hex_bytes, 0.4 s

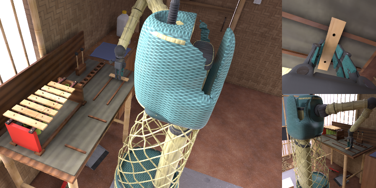R -75 1039 1462, 0 100 0, 33 0 94, 35. Base. Camera 1084, 6 64 77, 99 -10 0

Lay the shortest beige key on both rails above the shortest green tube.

8796FD5B2800800800C0E800800800
